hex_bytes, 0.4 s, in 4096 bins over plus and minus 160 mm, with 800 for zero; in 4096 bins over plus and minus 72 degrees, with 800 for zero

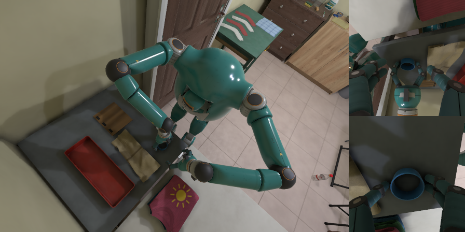R 112 906 308, 7 100 -5, 76 -2 64, 75, tips 0 -47 145, 12 46 146, -12 46 146. L 178 816 211, -25 87 43, -85 1 -52, 86, tips 0 52 146, 12 -51 147, -12 -50 147. Base. Camera 924, 17 86 48, 98 -20 0

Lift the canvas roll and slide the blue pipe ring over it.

85A7E764580080080066480080080080080080080080080080080080080080080051E800800800800800800800800800800800800
